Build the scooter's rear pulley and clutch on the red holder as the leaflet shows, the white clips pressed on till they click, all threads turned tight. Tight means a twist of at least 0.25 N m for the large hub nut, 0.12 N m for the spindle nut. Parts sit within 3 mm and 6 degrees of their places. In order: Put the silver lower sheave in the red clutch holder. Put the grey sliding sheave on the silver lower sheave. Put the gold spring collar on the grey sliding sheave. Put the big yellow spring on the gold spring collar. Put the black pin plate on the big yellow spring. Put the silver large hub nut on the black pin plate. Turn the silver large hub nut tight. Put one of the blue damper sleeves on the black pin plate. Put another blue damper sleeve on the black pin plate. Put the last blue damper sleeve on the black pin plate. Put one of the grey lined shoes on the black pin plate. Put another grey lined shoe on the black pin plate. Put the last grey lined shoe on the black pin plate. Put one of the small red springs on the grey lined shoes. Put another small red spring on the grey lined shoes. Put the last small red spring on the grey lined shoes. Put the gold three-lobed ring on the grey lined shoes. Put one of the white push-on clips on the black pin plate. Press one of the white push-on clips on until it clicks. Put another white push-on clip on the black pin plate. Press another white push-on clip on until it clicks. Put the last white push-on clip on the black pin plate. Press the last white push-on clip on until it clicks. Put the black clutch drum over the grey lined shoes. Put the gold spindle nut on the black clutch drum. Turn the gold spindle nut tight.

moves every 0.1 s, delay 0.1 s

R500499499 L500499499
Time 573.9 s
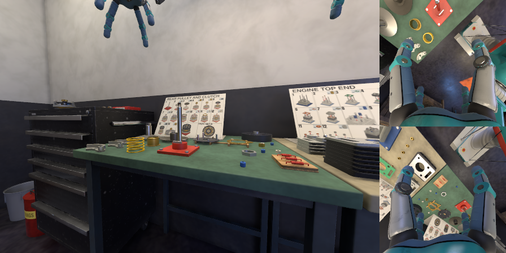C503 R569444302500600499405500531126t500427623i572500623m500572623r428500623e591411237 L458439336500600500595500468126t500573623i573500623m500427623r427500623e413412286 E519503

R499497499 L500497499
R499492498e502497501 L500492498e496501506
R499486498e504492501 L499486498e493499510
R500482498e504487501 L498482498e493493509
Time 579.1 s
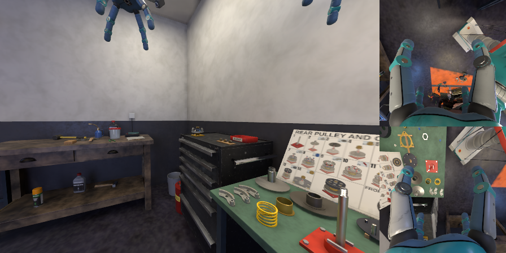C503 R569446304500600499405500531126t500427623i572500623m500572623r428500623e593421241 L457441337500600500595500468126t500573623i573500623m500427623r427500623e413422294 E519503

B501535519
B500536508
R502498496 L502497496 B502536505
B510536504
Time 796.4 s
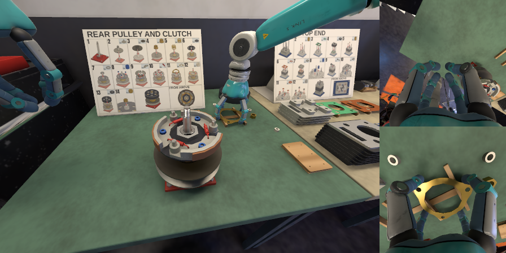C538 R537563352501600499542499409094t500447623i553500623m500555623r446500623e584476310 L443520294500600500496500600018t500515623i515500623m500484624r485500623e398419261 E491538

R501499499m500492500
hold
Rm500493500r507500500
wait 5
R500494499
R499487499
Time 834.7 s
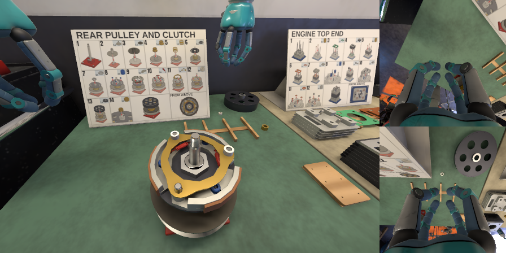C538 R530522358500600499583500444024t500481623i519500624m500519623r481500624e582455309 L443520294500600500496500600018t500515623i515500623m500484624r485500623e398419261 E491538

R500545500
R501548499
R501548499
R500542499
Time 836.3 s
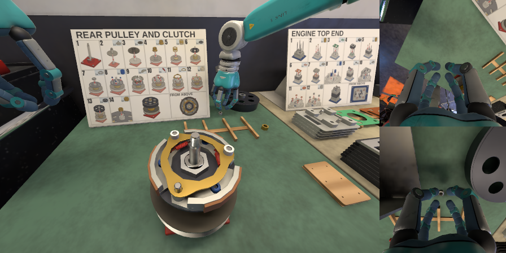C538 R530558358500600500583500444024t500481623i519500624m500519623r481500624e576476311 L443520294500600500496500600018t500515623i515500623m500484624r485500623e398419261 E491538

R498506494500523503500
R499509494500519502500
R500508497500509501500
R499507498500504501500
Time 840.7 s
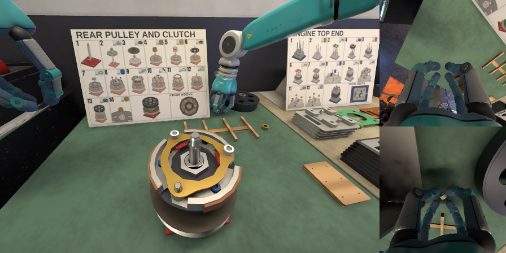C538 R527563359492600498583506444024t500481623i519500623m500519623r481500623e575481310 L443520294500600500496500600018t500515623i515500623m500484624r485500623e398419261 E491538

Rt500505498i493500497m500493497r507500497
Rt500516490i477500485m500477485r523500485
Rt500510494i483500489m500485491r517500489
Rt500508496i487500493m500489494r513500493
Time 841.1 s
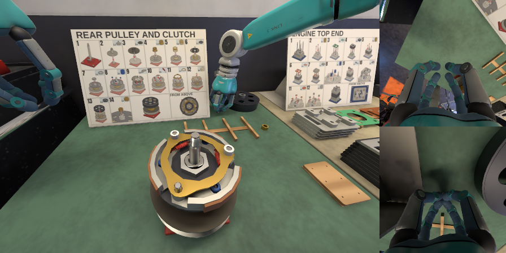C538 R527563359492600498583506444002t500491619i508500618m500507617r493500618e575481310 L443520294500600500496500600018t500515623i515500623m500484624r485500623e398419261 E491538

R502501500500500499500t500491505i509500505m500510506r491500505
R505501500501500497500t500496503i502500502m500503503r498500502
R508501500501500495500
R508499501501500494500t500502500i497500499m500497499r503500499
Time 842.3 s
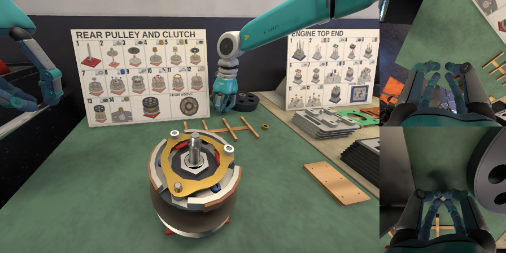C538 R530564360500600500583500444014t500486622i513500622m500513622r487500622e573480310 L443520294500600500496500600018t500515623i515500623m500484624r485500623e398419261 E491538

Ri501500500r499500500
Rt500496501i502500500m500504501r497500500
R502495498r498500500
R503494497t500497500m500503500
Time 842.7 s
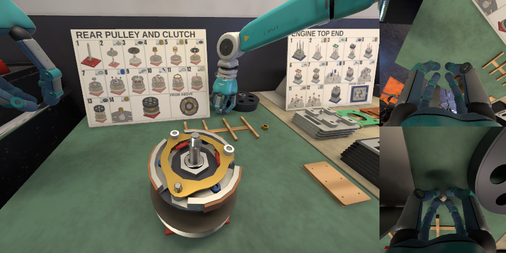C538 R530564360500600500583500444020t500483623i518500623m500517623r482500623e573481310 L443520294500600500496500600018t500515623i515500623m500484624r485500623e398419261 E491538

R504495497
R504497497
R504497497
R503497497
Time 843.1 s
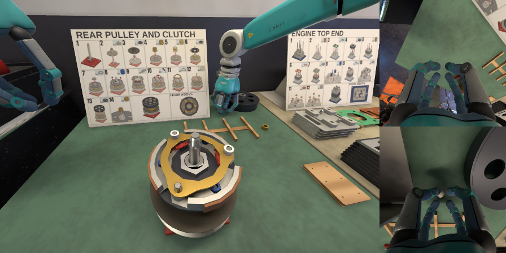C538 R532562359500600500583500444024t500481623i519500623m500519623r481500623e576479310 L443520294500600500496500600018t500515623i515500623m500484624r485500623e398419261 E491538

R503497497
R503498497
R503498497
R503498497
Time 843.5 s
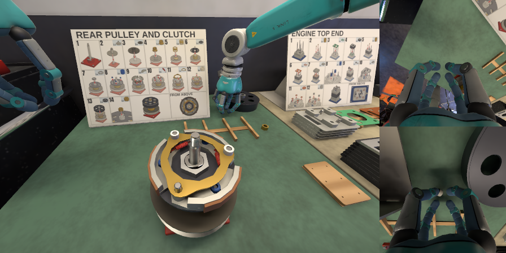C538 R533562358500600500583500444024t500481623i519500623m500519623r481500623e578478310 L443520294500600500496500600018t500515623i515500623m500484624r485500623e398419261 E491538

hold
hold
hold
hold
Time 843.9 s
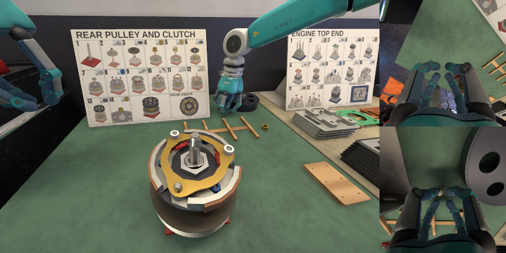C538 R534562357500600500583500444024t500481623i519500623m500519623r481500623e579478310 L443520294500600500496500600018t500515623i515500623m500484624r485500623e398419261 E491538

hold
hold
hold
hold
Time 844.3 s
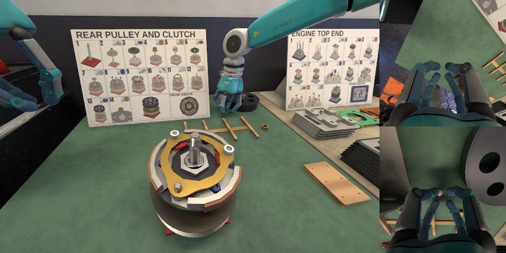C538 R534562357500600500583500444024t500481623i519500623m500519623r481500623e579478310 L443520294500600500496500600018t500515623i515500623m500484624r485500623e398419261 E491538

R499499500
R498500501
R498502500
R499503499
R501501499
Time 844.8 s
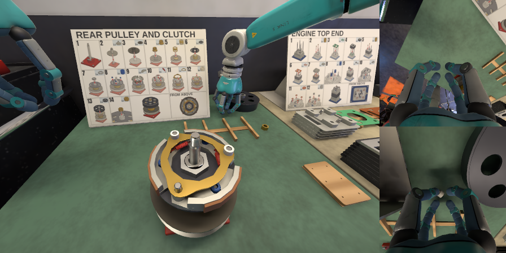C538 R533563358500600500583500444024t500481623i519500623m500519623r481500623e578478310 L443520294500600500496500600018t500515623i515500623m500484624r485500623e398419261 E491538

R502499498
R503497498
R503496498
R503495498
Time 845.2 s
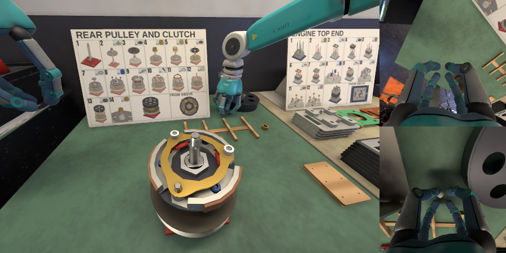C538 R533563357500600500583500444024t500481623i519500623m500519623r481500623e579479310 L443520294500600500496500600018t500515623i515500623m500484624r485500623e398419261 E491538

R503495497
R504495497
R504496497
R504497497
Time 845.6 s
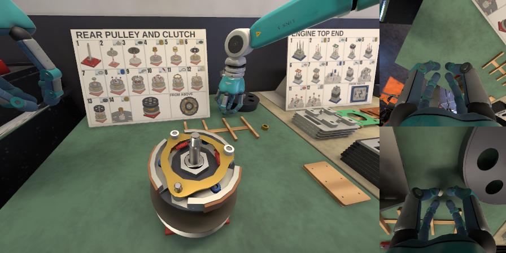C538 R535562357500600500583500444024t500481623i519500623m500519623r481500623e581477310 L443520294500600500496500600018t500515623i515500623m500484624r485500623e398419261 E491538

R503498497
R502498498
hold
hold
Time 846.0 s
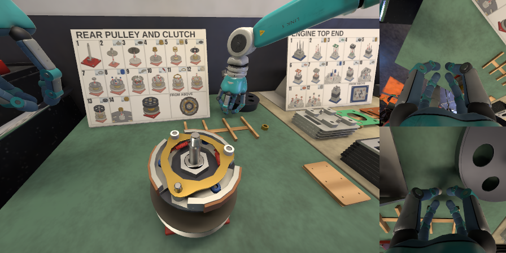C538 R536561356500600500583500444024t500481623i519500623m500519623r481500623e582476310 L443520294500600500496500600018t500515623i515500623m500484624r485500623e398419261 E491538

hold
hold
hold
hold
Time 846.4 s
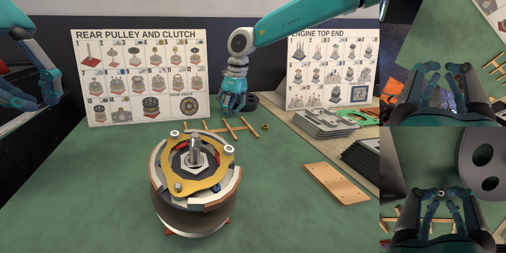C538 R536561356500600500583500444024t500481623i519500623m500519623r481500623e582476310 L443520294500600500496500600018t500515623i515500623m500484624r485500623e398419261 E491538

R498502500
R497505501
R498506501
R499505500
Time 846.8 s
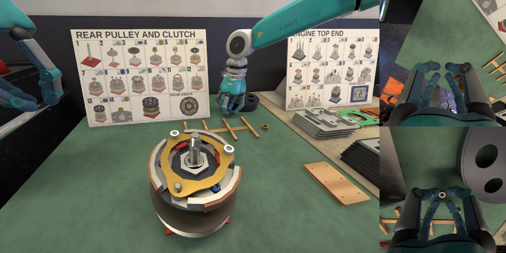C538 R536563356500600500583500444024t500481623i519500623m500519623r481500623e581478310 L443520294500600500496500600018t500515623i515500623m500484624r485500623e398419261 E491538

hold
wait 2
Rt500504500i496500500m500496500r504500500
Rt500505500i495500500m500495500r505500500
Ri495500500r505500500
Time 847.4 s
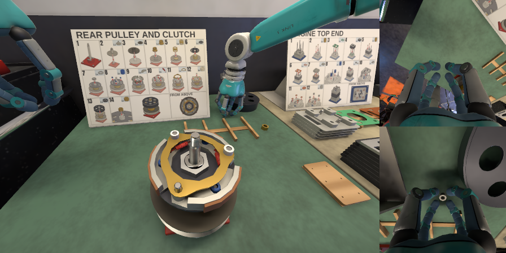C538 R535564356500600500583500444023t500482623i518500623m500518623r482500623e580479310 L443520294500600500496500600018t500515623i515500623m500484624r485500623e398419261 E491538

Rt500505500i494500500m500495500r506500500
Rt500505500i495500500m500495500r505500500
Rt500505500i494500500m500495500r505500500
Rt500501500i496500500
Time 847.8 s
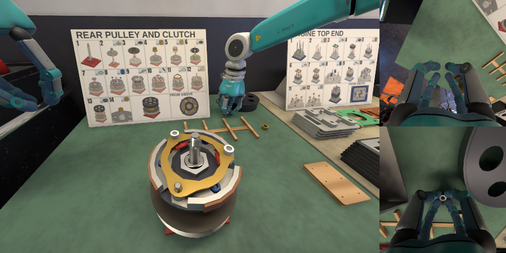C538 R535564356500600500583500444011t500488623i513500624m500513623r488500624e580479310 L443520294500600500496500600018t500515623i515500623m500484624r485500623e398419261 E491538

Rt500503498i494500497m500494497r506500497
Rt500507496i489500494m500490494r511500494
Ri489500493r511500493
R500500499i490500494r510500494
hold
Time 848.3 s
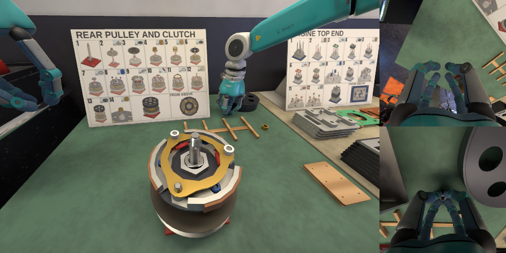C538 R535564357500600500583500444008t500489623i511500623m500511623r489500623e580479310 L443520294500600500496500600018t500515623i515500623m500484624r485500623e398419261 E491538

hold
R500494499
R500486499
R500475500
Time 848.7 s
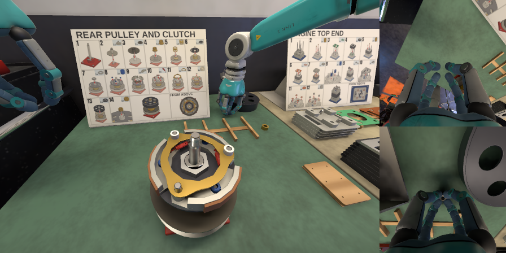C538 R535563356500600500583500444008t500489623i511500623m500511623r489500623e580478310 L443520294500600500496500600018t500515623i515500623m500484624r485500623e398419261 E491538

R500466499
R501456499
R500449499
R500446500
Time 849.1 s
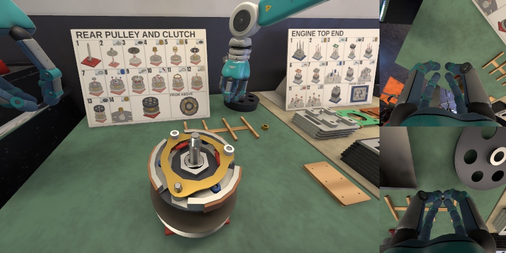C538 R535547356500600500583500444008t500489623i511500623m500511623r489500623e584470310 L443520294500600500496500600018t500515623i515500623m500484624r485500623e398419261 E491538

R500446500
R500449499
R500454498
R498463495499501500500
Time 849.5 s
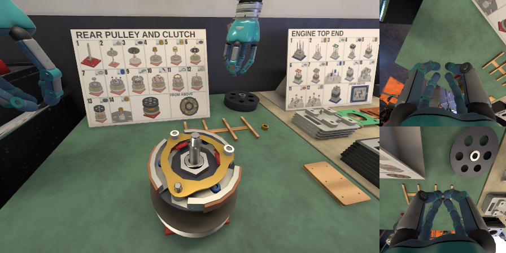C538 R535525356500600500583500444008t500489623i511500623m500511623r489500623e587458309 L443520294500600500496500600018t500515623i515500623m500484624r485500623e398419261 E491538

R495472491499502500500
R488483479500504500500
R481491466500506500500e501486497
R476498458500508500500
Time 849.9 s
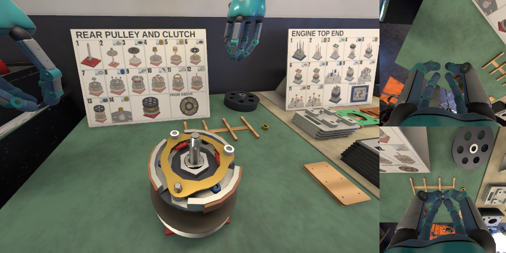C538 R531515350500600500580500440008t500489623i511500623m500511623r489500623e588451307 L443520294500600500496500600018t500515623i515500623m500484624r485500623e398419261 E491538

R474502455500510500500
R473504454500512500500
R473504454499512500500
R473504453499512500500
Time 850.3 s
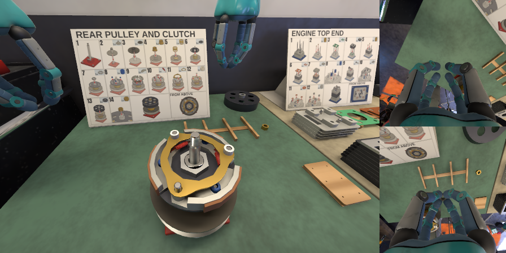C538 R520516331500600500570500429008t500489623i511500623m500511623r489500623e587446307 L443519294500600500496500600018t500515623i515500623m500484624r485500623e398419261 E491538

R473504453500513500500
R473504454500513500500
R473504454499513500500
R473504453499512500500
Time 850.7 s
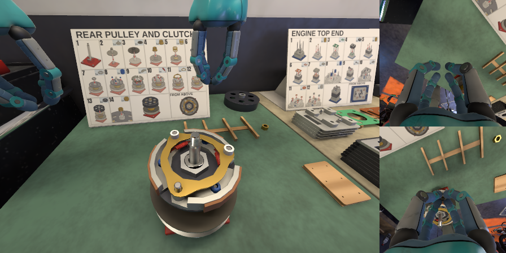C538 R509519311500600500556500417008t500489623i511500623m500511623r489500623e579444308 L443519294500600500496500600018t500515623i515500623m500484624r485500623e398419261 E491538

R473504454500511500500e467494500
R476503458500509500500e467494498
R479503462500507500500e469495497
R483502471500505501500
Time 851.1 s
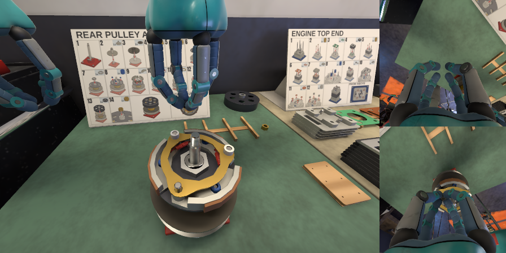C538 R498521292501600500543500410008t500489623i511500623m500511623r489500623e565442307 L443520294500600500496500600018t500515623i515500623m500484624r485500623e398419261 E491538

R488501480500503501500
R494500489499502500500
Rt500507496i491499495r509499495
R500499499500500500500
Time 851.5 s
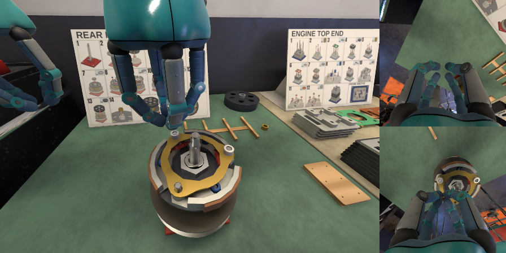C538 R493522284500600500539499408008t500489623i511500623m500511623r489500623e557441306 L443520294500600500496500600018t500515623i515500623m500484624r485500623e398419261 E491538

hold
B499500500
B490500499
B476500498
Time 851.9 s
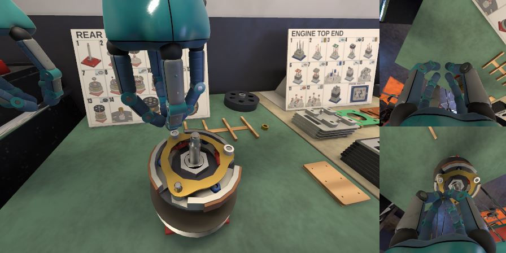C538 R493522284500600500539499408008t500490623i511500623m500511623r489500623e556441306 L443520294500600500496500600018t500515623i515500623m500484624r485500623e398419261 E491538

B465500497
B463500496
B470500496
R500500503 B485500496
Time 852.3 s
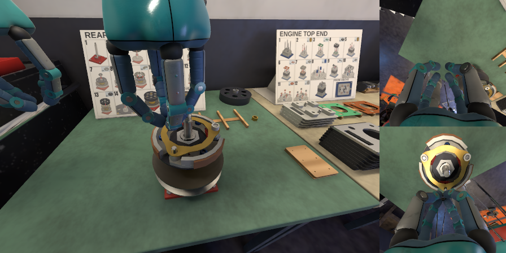C537 R493522284500600500539500408008t500490623i511500623m500511623r489500623e556442309 L443519294500600501496499600018t500515623i515500623m500484624r485500623e398419264 E491538

hold
hold
hold
hold
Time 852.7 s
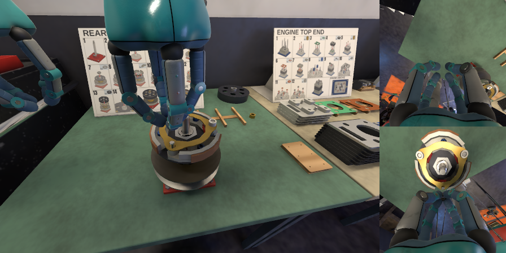C538 R494522284500600499539499408008t500490623i511500623m500511623r489500623e557441306 L443520294500600500496500600018t500515623i515500623m500484624r485500623e398419261 E491538

hold
hold
hold
hold
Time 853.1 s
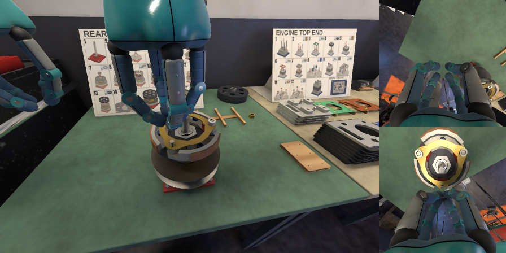C538 R494522284500600500539500408008t500490623i511500623m500511623r489500623e557441306 L443520294500600500496500600018t500515623i515500623m500484624r485500623e398419261 E491538

hold
R500507499 B500500500
R500515500
R500516500
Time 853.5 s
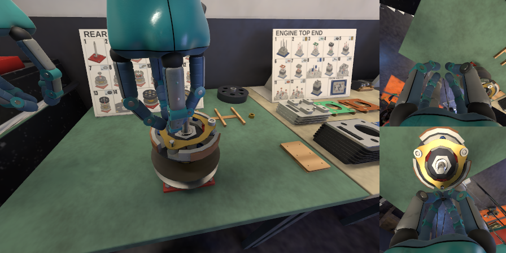C538 R494524284500600500539500408008t500490623i511500623m500511623r489500623e556442306 L443520294500600500496500600018t500515623i515500623m500484624r485500623e398419261 E491538

R500512499
R500507499
hold
hold
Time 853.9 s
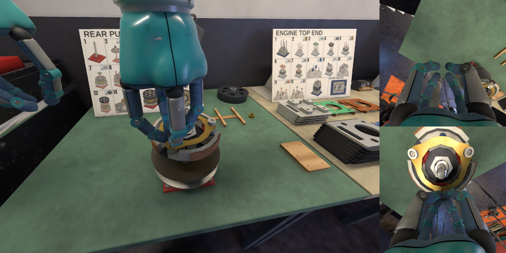C538 R493529284500600500539500408008t500490623i511500623m500511623r489500623e555446307 L443520294500600500496500600018t500515623i515500623m500484624r485500623e398419261 E491538

hold
R500499499
R500501500
R500502500
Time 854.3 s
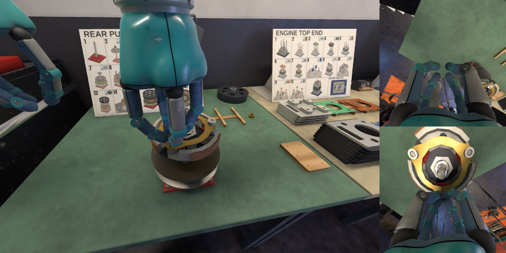C538 R493529284500600500539500408008t500490623i511500623m500511623r489500623e555446307 L443520294500600500496500600018t500515623i515500623m500484624r485500623e398419261 E491538

R500502499
R500502499
R500502499
R500502500
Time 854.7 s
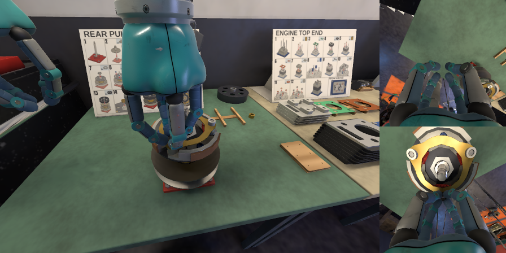C538 R493531285500600500539500408008t500490623i511500623m500511623r489500623e555447307 L443520294500600500496500600018t500515623i515500623m500484624r485500623e398419261 E491538

R500502499
R500501499
R500500499i491499496m500490495r509499496
hold
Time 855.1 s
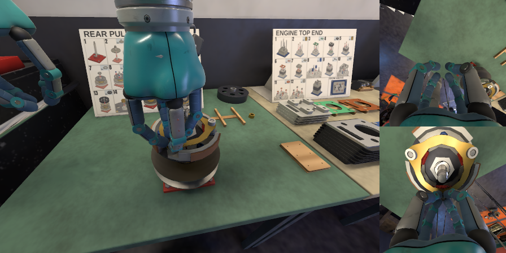C538 R493532285500600500539500408008t500490623i511500623m500511623r489500623e554447307 L443520294500600500496500600018t500515623i515500623m500484624r485500623e398419261 E491538

hold
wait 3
R500499499
hold
hold
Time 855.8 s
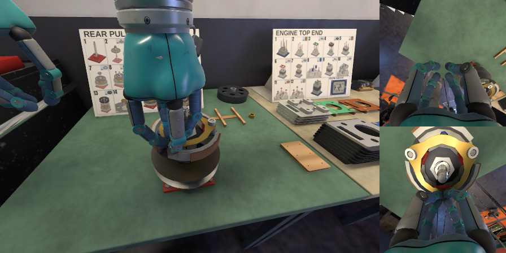C538 R493532285500600500539500408008t500490623i511500623m500511623r489500623e554448308 L443520294500600500496500600018t500515623i515500623m500484624r485500623e398419261 E491538

Rt500503498i495500498m500495498r504500498
Rt500499500i499500500m500499500r501500500
Rt500499500i501500500m500502500r498500500
Rt500498500i502500500m500502500r498500500
hold
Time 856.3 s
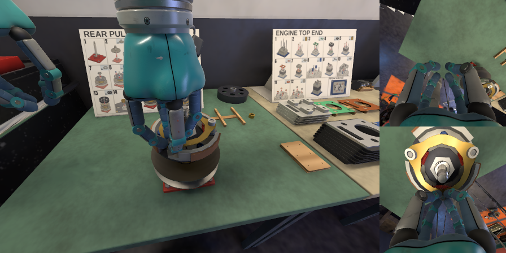C538 R493532285500600500539500408011t500488623i512500624m500512623r488500624e554448308 L443520294500600500496500600018t500515623i515500623m500484624r485500623e398419261 E491538

hold
Ri501500500r499500500
R500498499
R500497499
